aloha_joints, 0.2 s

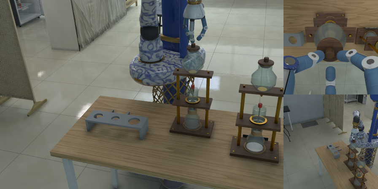R joints -36 27 46 64 -20 96 -5, 276 433 473, 1 0 -100, 14 99 1, 26, tips 0 -21 147, 18 10 146, -18 10 147. Torso joints 509. Base. Camera 1404 1160 957, -64 -60 -49, -66 75 -7
[-0.623, 0.479, 0.811, 1.117, -0.349, 1.668, -0.092, 0.18, 0.000, -0.021, 0.147, 0.018, 0.010, 0.146, -0.018, 0.010, 0.147, 0.509, 0.000, 0.000, 0.000]

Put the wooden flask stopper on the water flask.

[-0.627, 0.481, 0.810, 1.107, -0.351, 1.677, -0.093, 0.18, 0.000, -0.021, 0.147, 0.018, 0.011, 0.146, -0.018, 0.010, 0.147, 0.509, 0.000, 0.000, 0.000]
